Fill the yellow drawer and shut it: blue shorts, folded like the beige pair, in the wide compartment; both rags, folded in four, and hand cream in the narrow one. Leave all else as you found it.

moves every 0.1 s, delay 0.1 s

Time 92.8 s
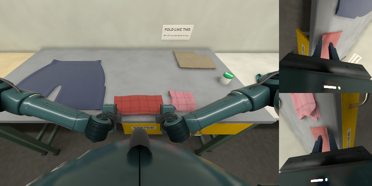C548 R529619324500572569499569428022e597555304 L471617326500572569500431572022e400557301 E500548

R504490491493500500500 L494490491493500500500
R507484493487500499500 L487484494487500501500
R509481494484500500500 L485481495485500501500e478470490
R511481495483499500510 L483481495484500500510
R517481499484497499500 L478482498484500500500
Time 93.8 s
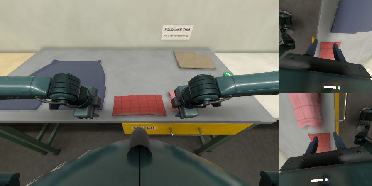C548 R543604321499595531510531405051e616535290 L453602322500595531500469595050e381538285 E500548

R516490502491495499500 L482490501490500500500
hold
hold
R500500500
hold
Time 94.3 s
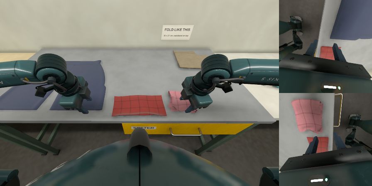C548 R550599322500598518517517403051e620533285 L445597322500599517500483599050e377536279 E500548

hold
L500500500
R499499500
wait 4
B498503500
B497507500
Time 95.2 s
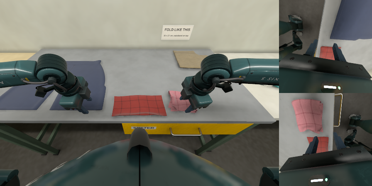C548 R550599321500598518517517403051e620532285 L445597322500598517500483598050e377536279 E500548

B495511500
B493515500
B491518500
B490521500
B489524500
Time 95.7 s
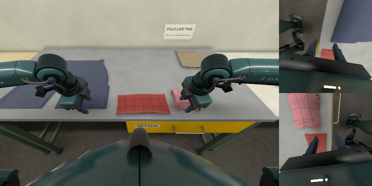C548 R550599321500598518517517403051e619532285 L445597322500599517500483599050e377536279 E500548

B487528500
B485530500
B484533500
B484534500
B484535500
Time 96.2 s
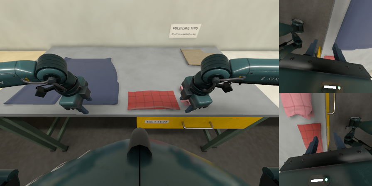C548 R550599321500598518517517403051e619532286 L445597322500598517500483598050e377536279 E500548

B483537500
B481539500
B481539500
B481540500
B482540500
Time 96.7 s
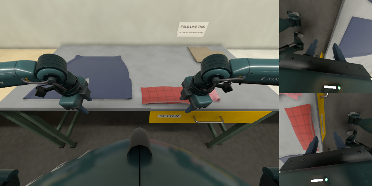C548 R550599321500598518517517403051e620532286 L445597322500598517500483598050e377536279 E500548

B481539500
B482537500
B482537500
B483536500
B484534500
